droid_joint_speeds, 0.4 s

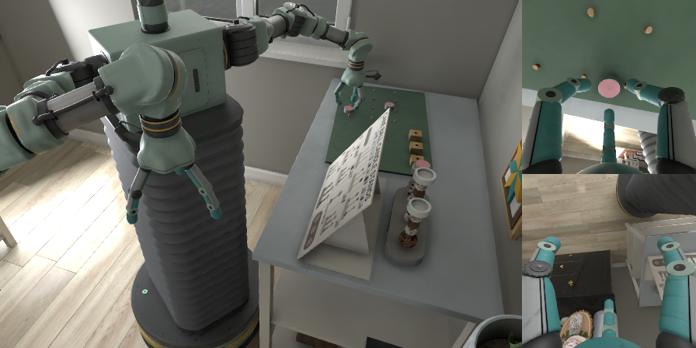R joints 105 37 -78 111 -119 132 119, 424 -159 371, 0 0 -100, 0 100 0, 142, tips 0 -82 147, 71 41 147, -71 41 147. L joints 100 124 -120 67 -109 80 -85, -17 766 52, 0 0 -100, 99 -10 0, 59, tips 0 37 147, 33 -19 147, -32 -18 147. Torso joints 396. Base. Camera 932 -322 857, -63 43 -65, 57 82 0

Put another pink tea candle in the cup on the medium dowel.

[0.00, 0.00, 0.00, 0.00, 0.00, 0.00, 0.00, 0.00, 0.000, 0.000, 0.000, 0.000, 0.000, 0.000, 0.000, 0.000, 0.000, 0.11, 0.00, -0.11, -0.05, -0.01, -0.05, 0.00, 0.70, 0.000, -0.014, 0.000, -0.012, 0.007, 0.000, 0.012, 0.008, 0.000, -0.001, 0.000, 0.000, 0.000]
